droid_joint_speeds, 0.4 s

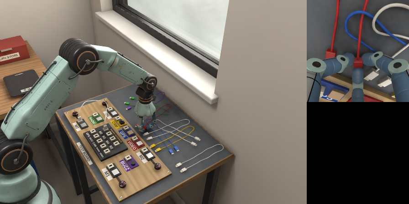R joints 13 38 87 1 50 96, 508 -129 15, -8 -1 -100, -33 -94 4, 14, tips 0 -14 146, 12 8 146, -15 8 147. Torso joints 227. Base. Camera -279 -744 934, 64 46 -61, 58 -81 0

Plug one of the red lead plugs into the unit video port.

[0.00, -0.05, 0.00, 0.00, 0.05, 0.00, 1.00, 0.000, -0.003, 0.002, 0.007, 0.002, 0.005, -0.003, 0.004, 0.003, 0.000, 0.000, 0.000, 0.000]
